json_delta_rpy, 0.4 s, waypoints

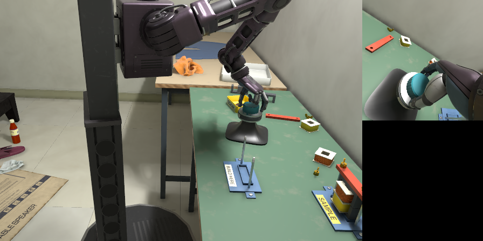R 407 -83 912, -1 -1 -100, 78 -62 0, 65, tips 13 1 105, 20 78 106, 5 78 106, -8 34 56, -18 33 49. Base. Camera -135 -960 1338, 27 85 -44, 96 -29 4

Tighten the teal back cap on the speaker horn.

{"arm": {"position": {"x": 0.8, "y": -0.4, "z": -0.5}, "rotation": {"roll": 0.6, "pitch": -0.4, "yaw": 51.5}, "grip": 0.81, "thumb": {"thumb_x": 0.0, "thumb_y": -0.7, "thumb_z": 0.0}, "index": {"index_x": 0.0, "index_y": -0.1, "index_z": 0.0}, "middle": {"middle_x": 0.0, "middle_y": 0.1, "middle_z": -0.1}, "ring": {"ring_x": 0.0, "ring_y": -0.1, "ring_z": 0.0}, "little": {"little_x": -0.2, "little_y": 0.1, "little_z": -0.6}}}
